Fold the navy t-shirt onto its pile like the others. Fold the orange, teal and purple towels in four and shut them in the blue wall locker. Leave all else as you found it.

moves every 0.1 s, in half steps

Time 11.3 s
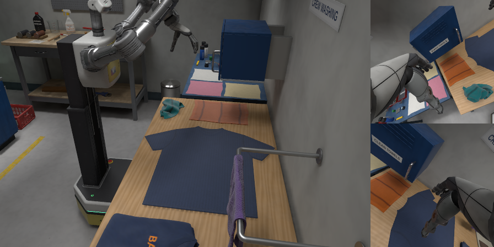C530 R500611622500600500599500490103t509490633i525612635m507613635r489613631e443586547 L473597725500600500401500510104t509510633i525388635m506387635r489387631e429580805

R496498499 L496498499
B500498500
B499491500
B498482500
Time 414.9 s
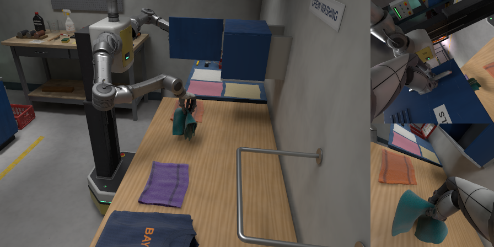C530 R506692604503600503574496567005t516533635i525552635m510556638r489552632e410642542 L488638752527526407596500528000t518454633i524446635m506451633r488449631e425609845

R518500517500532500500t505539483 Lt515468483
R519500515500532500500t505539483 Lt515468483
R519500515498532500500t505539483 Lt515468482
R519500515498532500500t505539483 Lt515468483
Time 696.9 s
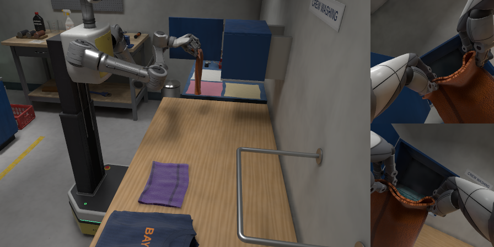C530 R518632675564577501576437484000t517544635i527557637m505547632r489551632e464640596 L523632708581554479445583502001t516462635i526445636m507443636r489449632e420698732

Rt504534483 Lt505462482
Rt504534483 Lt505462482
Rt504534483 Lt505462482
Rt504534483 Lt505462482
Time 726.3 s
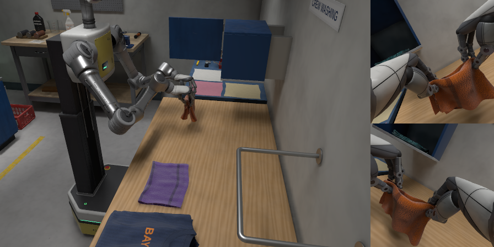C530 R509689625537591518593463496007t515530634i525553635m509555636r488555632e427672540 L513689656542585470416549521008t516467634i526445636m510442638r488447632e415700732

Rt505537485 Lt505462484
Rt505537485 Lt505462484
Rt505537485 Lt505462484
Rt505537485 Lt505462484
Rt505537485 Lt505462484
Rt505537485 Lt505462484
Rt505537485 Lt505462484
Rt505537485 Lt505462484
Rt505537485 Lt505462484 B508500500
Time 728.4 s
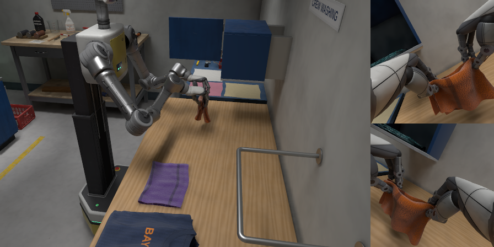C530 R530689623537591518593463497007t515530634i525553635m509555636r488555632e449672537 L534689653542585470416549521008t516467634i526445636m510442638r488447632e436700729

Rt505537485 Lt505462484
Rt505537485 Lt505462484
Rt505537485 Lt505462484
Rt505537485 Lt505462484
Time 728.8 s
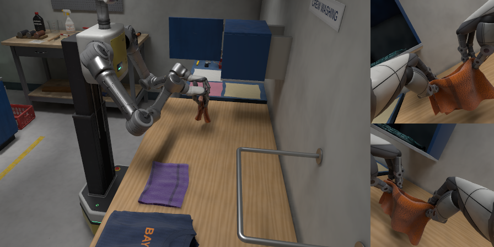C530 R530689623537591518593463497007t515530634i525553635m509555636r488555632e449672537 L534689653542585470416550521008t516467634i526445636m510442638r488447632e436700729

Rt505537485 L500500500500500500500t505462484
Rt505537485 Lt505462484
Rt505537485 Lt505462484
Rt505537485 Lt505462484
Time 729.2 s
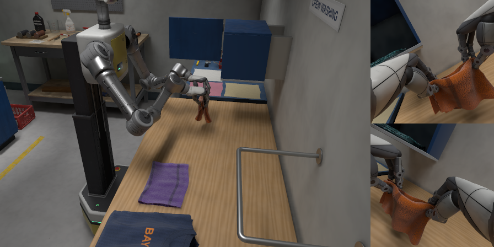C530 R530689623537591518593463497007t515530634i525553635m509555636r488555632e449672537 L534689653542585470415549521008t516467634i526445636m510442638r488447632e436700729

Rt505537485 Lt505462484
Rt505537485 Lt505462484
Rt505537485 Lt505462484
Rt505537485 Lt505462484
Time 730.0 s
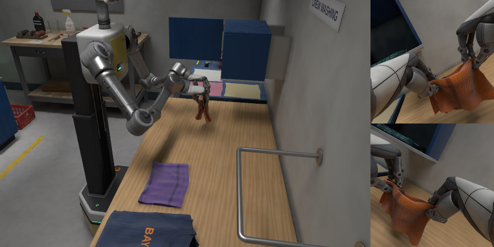C530 R530687623538591518592462496007t515530634i525553635m509555636r488555632e449672538 L534687654544585469416551521008t516467634i526445636m510442638r488447632e436700729

R499446512498498491500t505537485 L500448515498500485500t505463484
R500436516499498487500t504537485e527480509 L501436519496500483500t505463484
R501430519497498487500t504537485e532476512 L503430521497502481500t505463484
R503428521497500487500t504537486e533478517 L502428523495500478500t505463485
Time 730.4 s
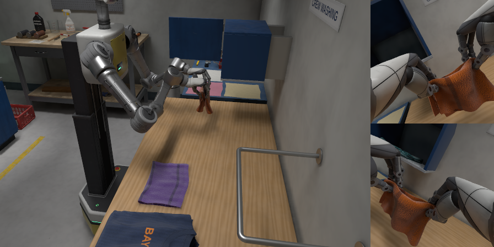C530 R531674626545588517589455498007t515530634i525553635m509555636r488555632e454668540 L536675657553578467423560520007t516466634i526445636m510441638r488447632e438698732

R502428523497502487500t504537486e533480523 L502428525495498478500t504463485m495517491
R502428525498504485500t504537485e537482532 L501430527495494478500t504463485
R501428527500508485500t504537485e540482539 L501428529493490478500t504463485
R500428531500510485500t504537485e542480548 L503430530491486477500t504463485
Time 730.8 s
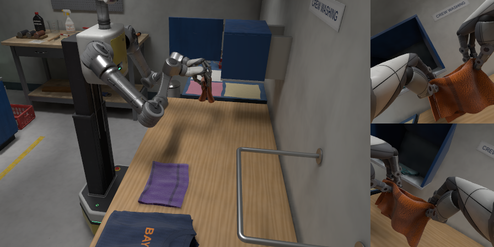C530 R533659632554583515584446495007t515531634i525553635m510555636r488555632e462665547 L537659663565568467432572515007t516466634i526444636m504441638r488448632e439698733

R502428532500510485500t504537485e541478551 L502432532491486477500t504464485
R502432533498510485500t504537485e540476553 L502436533493488478500t504464485
R503434538498510485500t504537486e540474555 L503436538493488478500t504464485
R504438542498508485500t504537486e535472556 L504438540493490478500t504464485
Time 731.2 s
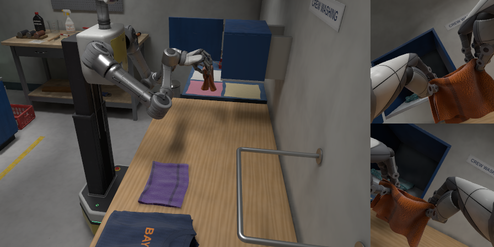C530 R534645639563577509578438490007t515531634i525553635m510556637r488555632e471659558 L539645670578555470444582505007t516466634i526444636m504441639r488448632e439699730

R503440544496508484500t504536486e535468556 L504440542495490478500t504464485
R502444548496506483500t504536486m496486493e532468553 L505444547497492479500t504464485
R502446550496506483500t504536486e529468557 L504446549499492479500t504464485
R503452546498506485500t504536486e524470553 L505454547499492481500t504464485
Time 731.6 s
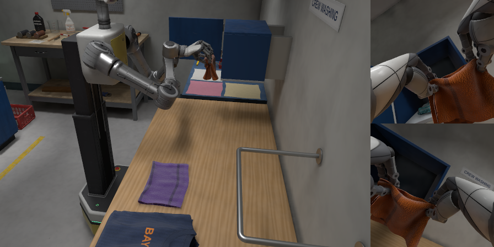C530 R536632650572569504569429488007t515532634i525553635m510556637r488555632e478652571 L540632680587542473456590500007t516466634i526444636m504441639r488447632e440697732

R502460540497504487500t504536485e519474546 L504462540498494483500t504464485
R501472527499504489500t504536485e513482530 L501472527499496487500t504464485
R500484515500502494500t504536486 L500482516500496492500t504464485
R497492503t504536486 L499490506t504465485
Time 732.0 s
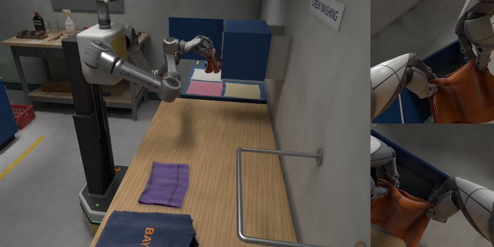C530 R537626657577564501564424487006t515532634i525553635m510556637r488555632e481648579 L542626688591535476464593498007t516465634i526444636m504441639r488447632e440697734

Rt504536486 Lt504465485
Rt504536486 Lt504465485
R499500498t504536486 Lt504465485
R499500498t504536486 Lt504465485
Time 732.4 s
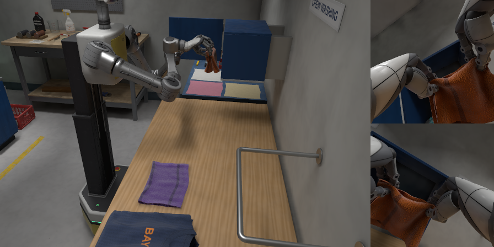C530 R537625657577564501564424487006t515532634i525553636m510556638r488555632e481648579 L542626688591534476464593498007t516465634i526444636m504441639r488447632e440697734

Rt504536486 Lt504465485
Rt504536486 Lt504465485
Rt504536486 Lt504465485
Rt504536486 Lt504465485
Rt504536486 Lt504465485
Rt504536486 Lt504465485e495514462
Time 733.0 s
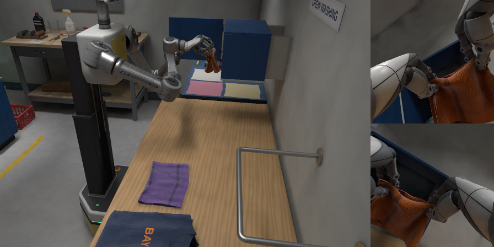C530 R537626657577564501564424487006t515532634i525553636m510556638r488555632e481648579 L542626688591534476464593498007t516465634i526444636m504441639r488447632e440697734

Rt504536486 Lt504465485e491524430
Rt504536486 L497498497t504465485e492524418
Rt504536486 Lt504465485e494520416
Rt504536486 Lt504465485e495516422
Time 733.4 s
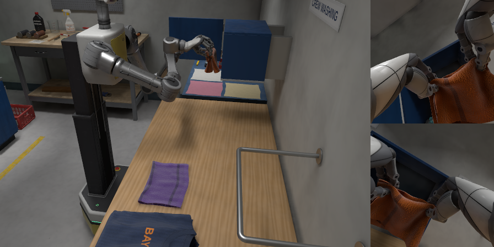C530 R537626657577564501564424487006t515532634i525553636m510556638r488555632e481648579 L542626688591534476464593498007t516465634i526444636m504441639r488447632e438701719

Rt504536486 Lt504465485
Rt504536486 Lt504465485e500502477
Rt504536486 Lt504465485
Rt504536486 Lt504465485
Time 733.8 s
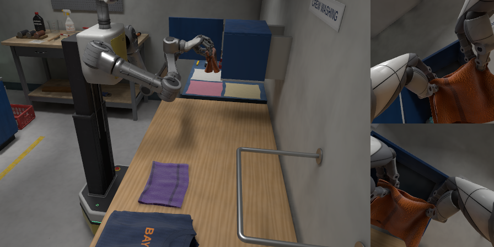C530 R537626657577564501564424487006t516532634i525553636m510556638r488555632e481648579 L542626688591534476464593498007t516465634i526444636m504441639r488447632e438702713

Rt504536486 Lt504465485
Rt504536486 Lt504465485
R497498497t504536485 L498496500t504465485
R497496503499502496500t504536485 L499494506499500496500t504465485e500500510
R499494514498502493500t504536486 L498492516498498493500t504465485e497498522
R501490527499502489500t504536486 L501490529497496489500t504465485e493498527
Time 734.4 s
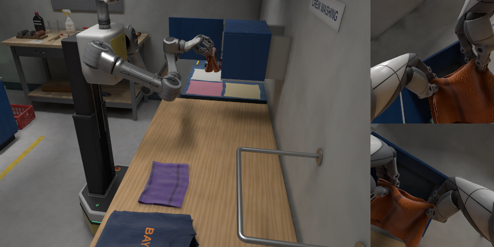C530 R537625659578562500562423487006t516532634i525554636m510556638r488555632e482647581 L542625689592532476466594497007t516465634i526444636m504441639r488447632e437702715

R505486536500504485500t504536486 L507488539498496485500t504465485e493500521
R509486539498504483500t504536486 L511486540496494483500t504465485e494500517
R511486538499504481500t504536486 L514486536497494481500t504465486e496500507
R513488530499504481500t504536486 L515488529497494481500t504465486e499502487
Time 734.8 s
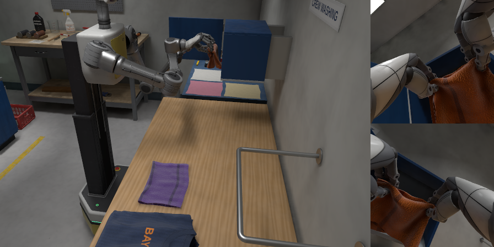C530 R540622667585553497552416486006t516533634i525554636m510557638r488555632e483644589 L545622698595522479477597494006t516465634i526443636m504441639r488448632e436702720

R517490523499504481500t504535486 L519488523497494481500t504465486e505504470
R525490517498504483500t504535486 L524488518497496481500t504466485e513502464
R530492512500502484500t504535486 L532490514496498483500t504466485
R535494509500500485500t504535486 L537494509498498485500t504466485
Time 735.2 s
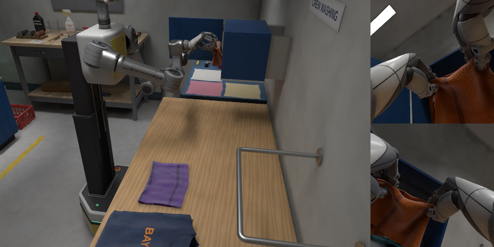C530 R546620672590542494541410486006t516533634i525554636m510557638r488555632e484641593 L550620702598509480489599491006t516464634i527443637m504440639r488447632e438702715

R536496503499500487500t504535486 L536494505497498487500t504466486
R527496499498500491500t504535486 L526494502498498491500t504466486
R513496497500500494500t504535486 L513496499500498494500t504466486
R503498497t504535486 L502496499t504466486
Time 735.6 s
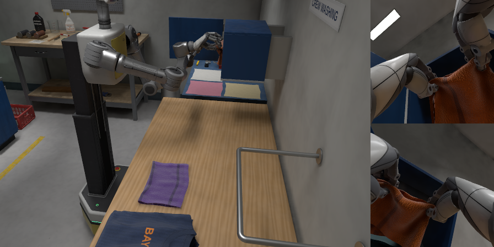C530 R552619673593536493535407486006t516533634i525554636m510557638r488555632e484640594 L557620703598503481496599491006t516464634i527443637m504440639r488448632e443701710

Rt504535486 Lt504466486
Rt504535486 Lt504466486
Rt504535486 Lt504466486
Rt504535486 Lt504466486
Rt504535486 Lt504466486
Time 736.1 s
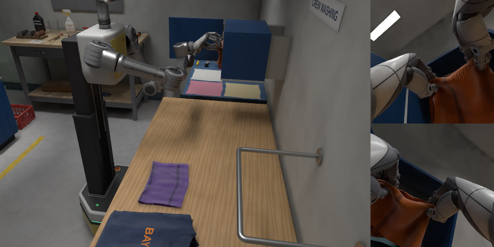C530 R553619673593536494535407486006t516533634i525554636m510557638r488554632e484640594 L557619703598502481496599491006t516464634i527443637m504440639r488448632e443701710

Rt504535486 Lt504466486
Rt504535486 Lt504466486
R499498496t504535486 L498498500t504466486
R505500495500500502500t504535486 L504498499500500500500t504466486
R514504495500500508500t504535486 L511498497499500504500t504466486
R522510493501500513500t504535486e503492497 L520500495500500506500t504466486
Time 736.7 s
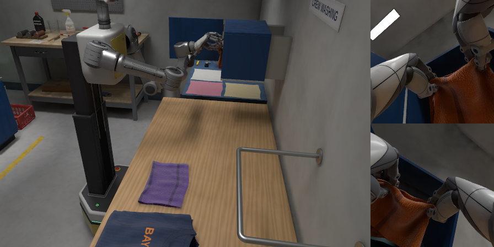C530 R554620673592538494537408486006t516533634i525554636m510557638r488554632e484640594 L559620703598504481494599490006t516464634i527443637m504440639r488448632e444700710

R527514490502498517500t504535486 L528502495502500509500t504466486
R533516490503498519500t504535486 L533504494503500511500t504466486
R535518490502498523500t504535486 L533504494503500513500t504466486
R533520492502498525500t504535486 L531504493502502515500t504466485
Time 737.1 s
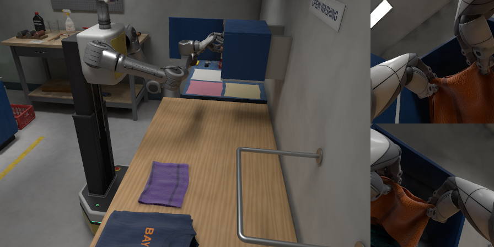C530 R561624672586551495550415486006t516532634i525553636m510556638r488554632e485639594 L566621702597513481486599492006t516464634i527443637m504440639r488448632e449698714

R529522491504496526500t504536486 L528506495502502517500t504466485
R529522491504496526500t504536485 L526504494504500517500t504465485
R533520490502498523500t504536485 L529506493504500517500t504465485
R536516488501498519500t504537485m495485492e503488503 L533508494504502517500t504465485
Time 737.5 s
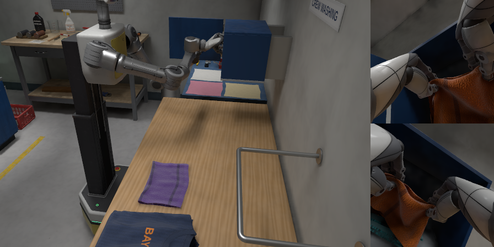C530 R568629671575566499565425485006t515532634i525553635m510556637r488553632e485639595 L573624701595526480473596495007t516465634i526444636m504441639r488448632e455694720

R536514488502498515500t504537485e505484503 L536510495503502519500t504465485
R538514489501498513500t504537485 L536512495503502519500t504465485
R538512487501500513500t505537485 L536512495504502517500t504464485
R534506488501500511500t505537485 L533512494504502516500t504464485
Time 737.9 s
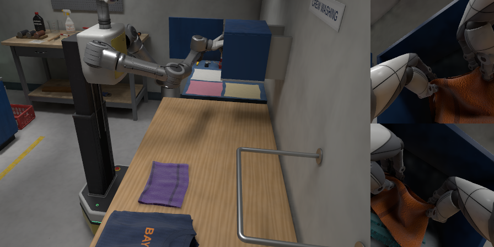C530 R577633670569573500572432485006t515531635i525552635m510555637r488553631e486636596 L581628699590539479460592497007t516466634i526444636m504441638r488449632e462688726

R527504490502498509500t505537485 L526508496503500511500t504464485
R516502492500498506500t505537484 L517504498502500509500t504464484
R508500492501500504500t505537484 L507500496t504464484
Rt505537484 L500498498t504463484
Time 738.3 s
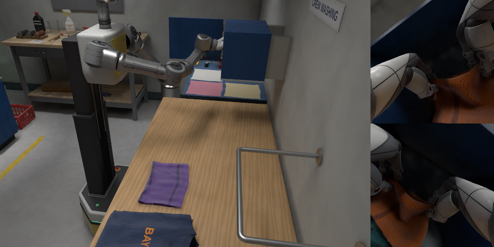C530 R581633669565576501575436485006t515531635i525552635m510555637r488553631e486634597 L586630699587545479454589499007t516466634i526445636m504442638r488449631e465685728

Rt505537484 Lt504463484
Rt505537484 Lt504463484
Rt505537484 Lt504463484
Rt505537484 Lt504463484e505502489
Rt505537484 Lt504463484e506508468
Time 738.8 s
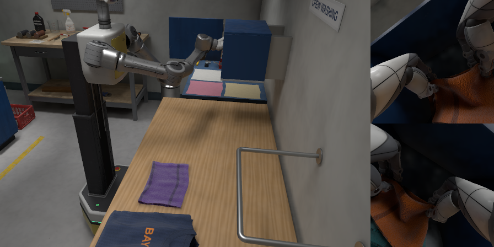C530 R581633669565576501575436485006t515531635i525552635m510555637r488553631e486634597 L586630699587545479454589499007t516466634i526445636m504442638r488449631e465685727

Rt505537485 Lt504463484e505510454
Rt505537485 Lt504463484e503508453
Rt505538484 Lt504463484
Rt505538484 Lt504463484
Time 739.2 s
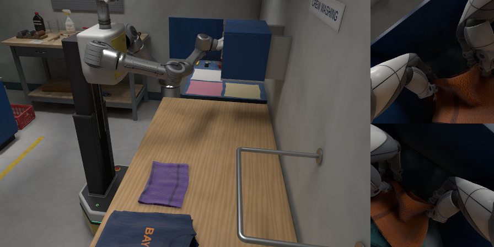C530 R581633668565576501575436485006t515531635i525552635m510555637r488553631e486634597 L586630699587545478454589499007t516466634i526445636m504442638r488449631e466687719

Rt505538484 Lt504463484
Rt505538484 Lt504463484
Rt505538484 Lt504463484
Rt505538484 L499498498t504463484
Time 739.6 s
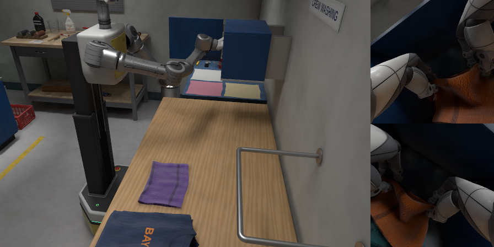C530 R581633669565576501575436485006t515531635i525552635m510555637r488553631e486634597 L586630699587545479454589499007t516466634i526445636m504442638r488449631e466687719

R504500493500500502500t505538484 L505500497501500502500t504463484
R514502493501500504500t505538484 L511504497502500507500t504463484
R527506492502500509500t505538484 L521512497502500509500t504463484
R533510490501498511500t505538484 L532518496503500511500t505463484
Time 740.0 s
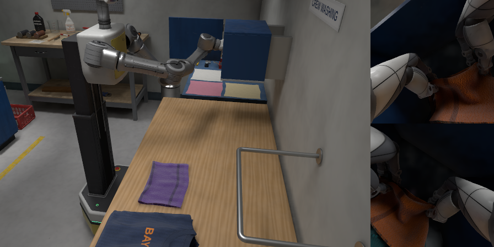C530 R586635668562579501578439485006t515531635i525552635m510555637r488553631e486633599 L590633698584549479450586500007t516466634i526445636m504442638r488450631e468686720

R536514488501498513500t505538484 L534522494503502513500t505463484
R536516488501498513500t505538484e503478521 L534522494502502515500t505463484
R535516490501498511500t505538484e502474523 L533524494504500516500t505463484
R531516491502500509500t505538484e501472521 L528522495504500516500t505463484
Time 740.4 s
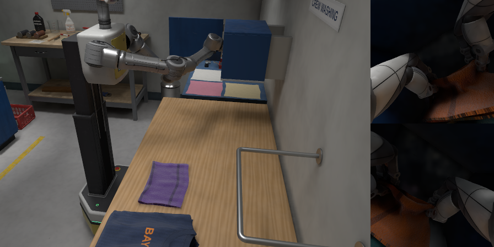C530 R594639667555583503583446485006t515531635i525552635m510555637r488552631e487629602 L597639697578559479441580502007t516467635i526446636m504443638r488450631e473681721

R523514491502500507500t505538485e501476519 L520518495503502511500t505463485
R512510493500500506500t505538485e500480515 L511510497502502507500t505463484
R503504495t505538485 Lt505462484
Rt505538485 L499500498t505462484
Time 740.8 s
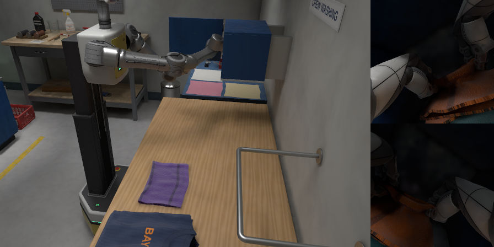C530 R597641666552585503584449485006t515531635i525552635m510555637r488552631e487625604 L600641697576562479437578504007t516467635i526446636m504443637r488450631e475679722

Rt505538484 Lt505462484
Rt505538484 Lt505462484
R497498495t505538485 Lt505462484
Rt505538485 Lt505462484
Rt505538485 Lt505462484
Rt505538485 Lt505462484
R497498497t505538485 Lt505462484
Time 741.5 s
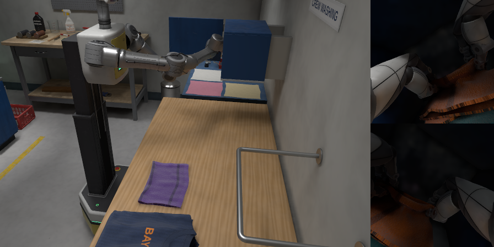C530 R597641666552585503585449485006t515531635i525552635m510555637r488552631e487625604 L600641697576562479437578504007t516467635i526446636m504443637r488450631e475679721

R501500496500500498500t505538485 Lt505462484
R505500495t505538485e500490508 Lt505462484
R508500494500500498500t505538485e502484509 L498500500t505462484
R508498494t505538484e500486510 Lt505462484
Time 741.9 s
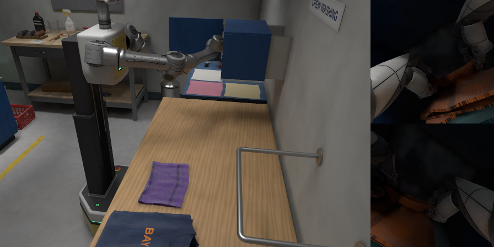C530 R599641666553584503584448485006t515531635i525552635m510555637r488552631e487623604 L600641697576562479437578504007t516467635i526446636m504443637r488450631e475679721

Rt505538484 Lt505462484
Rt505538485 Lt505462484
Rt505538485 Lt505462484
Rt505538485 L497498497t505462484
Rt505538485 Lt505462484
Rt505538485 Lt505462484
Rt505537485i495482491m496487493r500496498 Lt505463484i494521490m501515492r500502498
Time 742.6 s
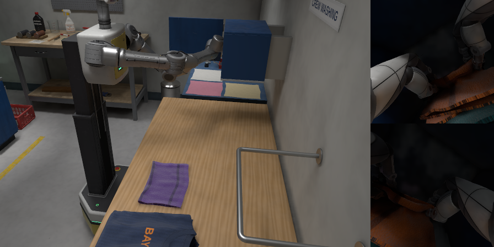C530 R599642666553584503584448485006t515531635i525552635m510555637r488552631e487622605 L600642697576562479437578504007t516467635i526446636m504443637r488450631e475679721

R497496497499500498500t503527491i498493496m497495496r500504500 L498494500t503474491i497508497m502506495r500494500
R499494496499500496500t500507497i500512500m498511499r500518502 L500492500499500498500t500494497i500491500m502491498r500484501
R501494496499500496500t499495500i501521501m498516499r501521500 L500492500499498496500t499507500i501480500m503485499r499476501
R501494494499500496500t499491500i500521500m498517498r501516499 L500492498500498494500t498510500i499481500m502487499r501481500
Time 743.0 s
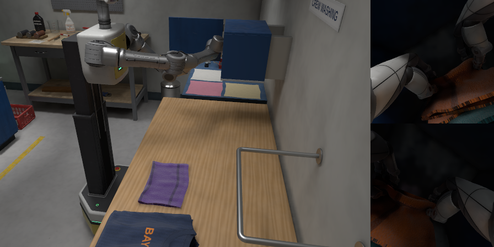C530 R600641666555583502583446485016t516533634i525564636m508566637r488568632e487622605 L601641697576561479438579503017t516467634i526435637m505433636r488435632e475679721

R499492496500500494500t498490501i499517499m498514498r500509499 L500490498t498511500i498484497m502487498
R499492498t499495500i499507499m499508499r500505500 L499490498499500496500t499508500i499494499m501493499r501495500
R499492498501502496500t500499500i500501500m500501500 L499490498500500494500t499505499i500500499m500497499
R499492498500502494500t500501500i500498501 L499492498500500494500m500501501
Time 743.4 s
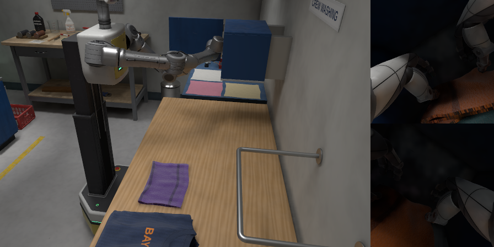C530 R601640665558581502581443485039t514524634i525579635m506579635r489577631e487623605 L601639697579558479441581502040t514478634i525422635m507422635r489423631e475679720

R499494498500500494500i500498500 L500492498499500496500t500501500m500501500
R501494496499500496500 L500492498499500496500m500501500
R501492496499500496500 L499492498499498496500t500499501
R499492498499500496500 L499492498499498496500t500498500
